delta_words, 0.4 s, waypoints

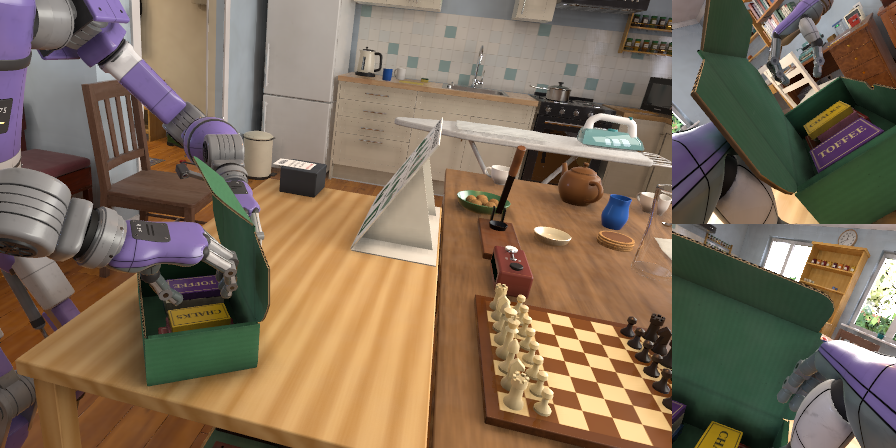R -145 322 552, 26 89 37, 87 -38 31, 46, tips 15 16 124, 21 77 125, 4 77 125, -12 78 122. L -138 383 771, 15 94 -31, -40 35 85, 47, tips 15 -16 124, 21 -78 125, 4 -78 125, -13 -78 122. Base. Camera 1230, 4 36 93, 99 -11 0

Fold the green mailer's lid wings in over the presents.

R left 77 down 31 away 21 tipnear 22 ccw 1 tipleft 17 close 14t500505500i500492500m500491500r500492500 L right 0 tipaway 0 open 1t500500500i500500500m500500500r500500500 B500500500
